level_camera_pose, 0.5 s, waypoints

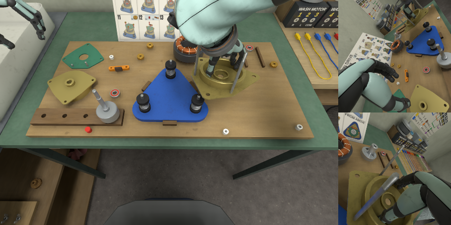R 128 301 290, 2 100 -1, 87 -1 49, 71, tips 12 4 107, 20 87 105, 6 87 106. L -297 214 296, 1 100 0, -82 0 -57, 45, tips 13 -10 104, 20 -68 105, 6 -68 105. Base. Head 0 46. Camera 1239, 0 87 49, 100 0 0
R532575322502600499587499549071t500500500i500500500m500500500 L426554324501600500418500443045t500500500i500500500m500500500 B500500500 E500500

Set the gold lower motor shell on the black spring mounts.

R530574322503600500579498562081t503457478i502518490m497535484 Li500499500
